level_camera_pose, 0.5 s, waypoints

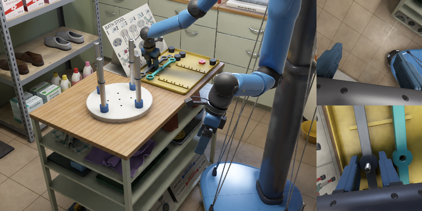R -33 1026 1923, 13 97 22, 85 1 -53, 36. L 137 816 995, -30 95 -7, 17 12 98, 94. Base. Camera 1047, 0 56 83, 100 1 0
R492757731513597522585501447036 L534704499470595493517512598094 B500500500

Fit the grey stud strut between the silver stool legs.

R491751729513597521586500449000
